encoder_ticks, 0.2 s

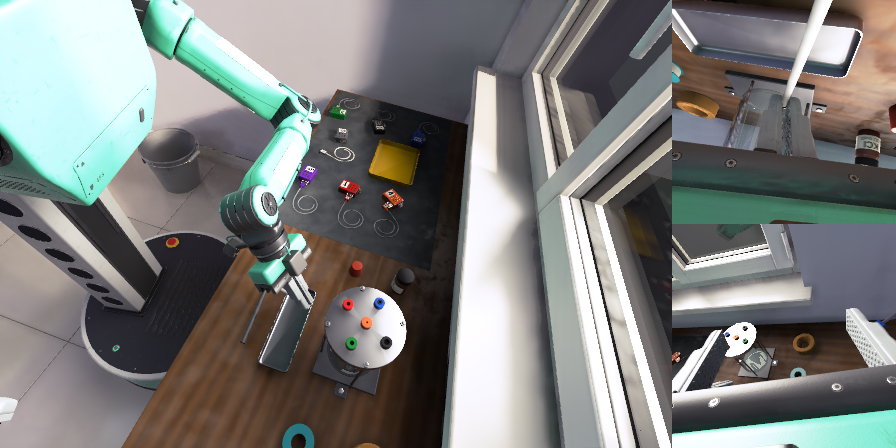R joints -2 55 66 139 -97 90 21, 385 -481 430, 93 13 -34, 9 -99 -13, 110. L joints 57 4 -81 104 -154 83 -109, 514 -177 68, 52 -33 -79, 38 91 -14, 5. Torso joints 574. Camera 546 -421 647, 1 60 -80, 99 13 11
2028,2675,2797,3628,949,3067,2287,110,2697,2092,1131,3228,296,2994,813,5,574

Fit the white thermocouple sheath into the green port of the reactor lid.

2027,2673,2796,3629,948,3067,2286,110,2739,2080,1087,3256,282,3121,992,0,575
